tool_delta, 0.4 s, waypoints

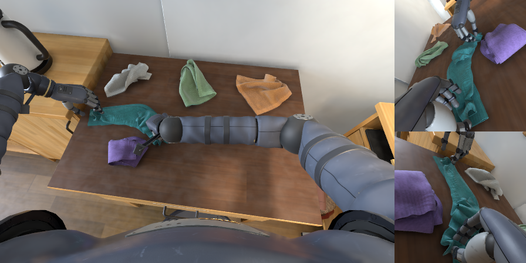R -142 641 321, -2 100 1, -61 -2 79, 7, tips 15 33 125, 20 55 125, 4 55 125, -13 53 122, -27 53 110. L -412 609 406, 2 100 0, -98 2 -19, 43, tips 15 -24 124, 21 -96 125, 4 -70 125, -13 -70 121, -28 -72 109. Base. Head 0 62. Camera 1457, 0 88 47, 100 0 0

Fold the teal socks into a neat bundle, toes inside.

R499504503500500500493t501504499i501494500m500493500r500494500l500496499 L499500501500500500499t500500500i501500500m500500500r500501500l500500500
